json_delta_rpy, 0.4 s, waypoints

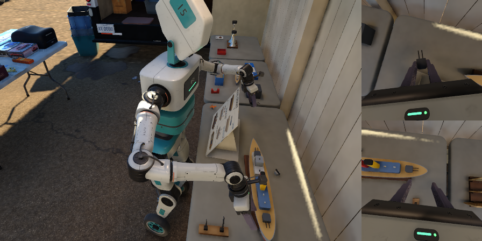R 551 -400 179, 42 7 -91, 17 -99 0, 68. L 429 392 192, 29 22 -93, 61 -79 0, 31. Base. Camera 479 -948 1016, -30 73 -61, 92 38 0

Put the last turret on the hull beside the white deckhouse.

{"right": {"position": {"x": 0.1, "y": -0.1, "z": 0.0}, "rotation": {"roll": 0.0, "pitch": -0.1, "yaw": -0.1}}, "left": {"position": {"x": 31.2, "y": -116.5, "z": 0.8}, "rotation": {"roll": -0.1, "pitch": 0.4, "yaw": 26.4}, "grip": 0.20}}
